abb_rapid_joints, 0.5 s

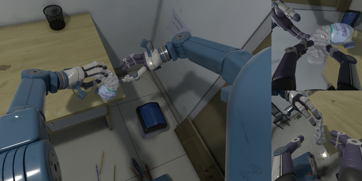R joints 141 6 81 63 -68 -4, 643 -66 944, 16 86 -49, 89 -33 -30, 71, tips 0 -44 146, 12 43 146, -12 43 146. L joints 137 -1 78 72 -65 -121, 667 18 929, 20 -86 -47, 1 48 -88, 40, tips 0 34 145, 12 -16 146, -12 -32 146. Torso joints 509. Camera 249 102 1500, 46 -27 -85, -38 -92 9
T_ROB_R: MoveAbsJ [141.1,6.1,80.8,62.7,-68.2,-4.1], vmax, fine, tool0;
T_ROB_R: g_MoveTo 70.7;
T_ROB_R: Set_thumb [0.0,-44.3,145.6];
T_ROB_R: Set_index [11.5,43.5,146.2];
T_ROB_R: Set_middle [-11.5,43.5,146.2];
T_ROB_L: MoveAbsJ [137.1,-0.8,77.7,71.7,-65.3,-120.8], vmax, fine, tool0;
T_ROB_L: g_MoveTo 40.5;
T_ROB_L: Set_thumb [0.0,33.8,145.2];
T_ROB_L: Set_index [11.5,-15.6,146.5];
T_ROB_L: Set_middle [-11.5,-31.9,146.3];
Set_torso [509.0];

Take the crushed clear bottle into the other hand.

T_ROB_R: MoveAbsJ [140.9,5.9,80.8,63.0,-68.2,-4.2], vmax, fine, tool0;
T_ROB_R: g_MoveTo 71.0;
T_ROB_R: Set_thumb [0.0,-44.9,144.9];
T_ROB_R: Set_index [11.5,43.9,146.3];
T_ROB_R: Set_middle [-11.5,43.9,146.3];
T_ROB_L: MoveAbsJ [137.1,-1.0,77.6,71.9,-66.1,-122.5], vmax, fine, tool0;
T_ROB_L: g_MoveTo 25.9;
T_ROB_L: Set_thumb [0.0,22.8,143.1];
T_ROB_L: Set_index [11.5,-10.6,145.5];
T_ROB_L: Set_middle [-11.5,-21.2,144.2];
